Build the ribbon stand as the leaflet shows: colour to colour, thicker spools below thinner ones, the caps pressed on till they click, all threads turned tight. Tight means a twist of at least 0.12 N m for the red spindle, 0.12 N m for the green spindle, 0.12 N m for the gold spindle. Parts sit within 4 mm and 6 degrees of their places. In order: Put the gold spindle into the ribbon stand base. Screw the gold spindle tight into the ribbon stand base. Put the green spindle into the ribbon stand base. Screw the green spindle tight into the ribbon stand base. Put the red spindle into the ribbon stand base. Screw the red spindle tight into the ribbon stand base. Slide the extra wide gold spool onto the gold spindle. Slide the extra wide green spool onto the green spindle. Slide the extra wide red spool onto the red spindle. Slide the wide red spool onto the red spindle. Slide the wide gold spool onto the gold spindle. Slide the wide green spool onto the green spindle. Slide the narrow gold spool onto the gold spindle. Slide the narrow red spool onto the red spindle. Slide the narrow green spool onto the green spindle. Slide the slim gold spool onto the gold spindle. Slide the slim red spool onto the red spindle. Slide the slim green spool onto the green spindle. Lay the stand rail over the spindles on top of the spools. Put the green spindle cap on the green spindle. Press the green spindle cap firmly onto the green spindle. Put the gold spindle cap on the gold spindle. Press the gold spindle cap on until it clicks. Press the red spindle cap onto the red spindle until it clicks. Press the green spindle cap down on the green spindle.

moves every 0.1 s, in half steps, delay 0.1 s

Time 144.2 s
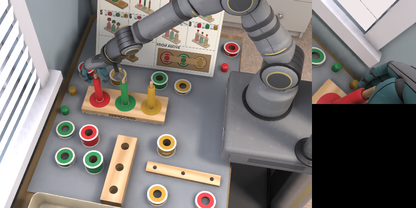C556 R459736434500600500403500523030t513518604i520561605m505561605e551645430

R501502501t500505500i500495500m500495500
Ri500490500m500490500
Rt500505500i500495500m500495500
R500500500t500504500i500495500m500495500
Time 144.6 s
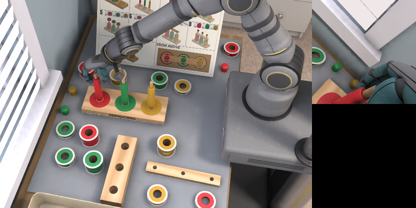C556 R459736434500600499403500523019t513522604i520554605m505554605e551645430

Rt500504500i500500499m500497500
hold
Rt500503499i499497499m500499499
R500500500500504500500t501508498i499494499m500497498
R500500500501526499500m500496498
R500500500501554499500t501509498m500495498
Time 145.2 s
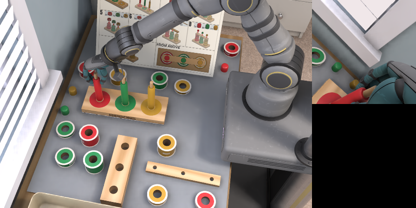C556 R459736434500600499403500524016t513524604i520554605m505553605e550645428

R500498500501584499500i499494499e479508424
R499498501500604500500t502510497m500495498
R499498501501616501500t502511497i499493498m500494498
R499498501503620500500t503512496
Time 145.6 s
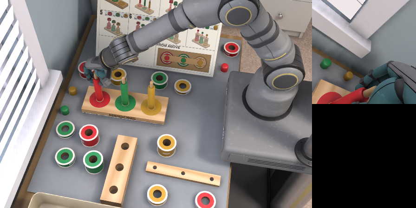C556 R459736434501600499419502558015t512525604i520553605m505552605e548646419

R499498501503622500500t503513496
R500498500503622500500
R500498500503622500500
R500498500503620500500
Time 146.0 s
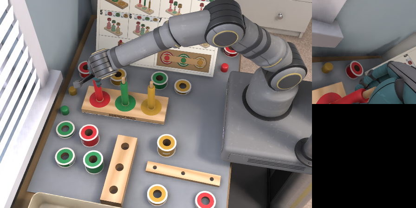C556 R459736434500600499474501597015t511524604i520552605m505551605e539655411

R499498501501610499500
R499498501501594499500
R499498501500562500500
Rt506513496
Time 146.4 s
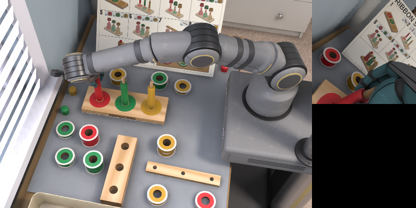C556 R459736434500600500542500591015t511524604i520552605m505552605e527676411

R500498503
hold
hold
R498500504499502499500t504510498i499495499m500496498
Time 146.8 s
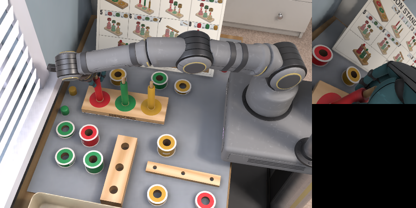C556 R459736433500600500549500587015t512525604i520553605m505552605e526677411

Rt501503499i500498499m500498499
R498498504t500499500i500501500m500501500
R497496503499496501500t500499500m500502500
R497496503499474501500t500499500i500502500m500502500
